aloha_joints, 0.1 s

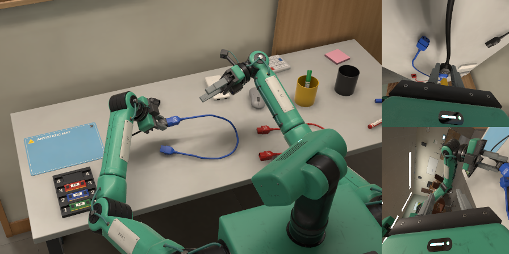R joints 63 4 -16 54 -75 100 -6, 712 -15 271, -33 94 -11, 51 7 -86, 56. L joints 62 18 -37 62 -107 80 -73, 801 113 105, 23 -62 -75, 95 -2 31, 27. Torso joints 561. Base. Camera -504 445 1349, 69 -23 -68, -31 -95 1
[1.084, 0.318, -0.649, 1.080, -1.862, 1.397, -1.271, 0.25, 1.108, 0.068, -0.274, 0.935, -1.314, 1.743, -0.109, 0.51, 0.561, 0.000, 0.000, 0.000]

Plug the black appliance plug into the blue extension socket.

[1.096, 0.283, -0.652, 1.009, -1.893, 1.440, -1.160, 0.00, 1.108, 0.068, -0.274, 0.935, -1.314, 1.743, -0.109, 0.51, 0.561, 0.000, 0.000, 0.000]
